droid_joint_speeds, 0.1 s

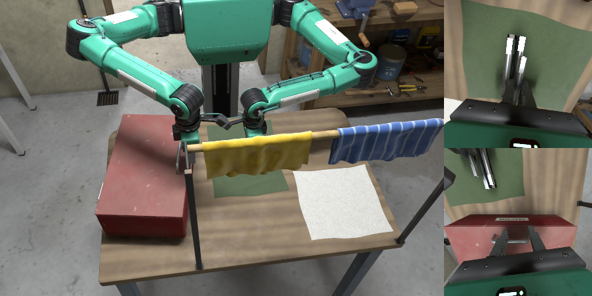R joints 116 33 -113 87 -69 84 -41, 647 -187 197, 0 -1 -100, 100 0 0, 45. L joints 89 22 -92 101 88 -88 -11, 544 20 68, 0 0 -100, -100 1 0, 16. Torso joints 559. Base. Camera 1380 -193 1091, -63 9 -77, 14 99 0

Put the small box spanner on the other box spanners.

[0.00, 0.00, 0.00, 0.00, 0.00, 0.00, 0.00, 0.60, 0.00, -0.15, -0.01, -0.08, -0.06, -0.01, 0.16, 0.90, 0.001, 0.000, 0.000, 0.00]
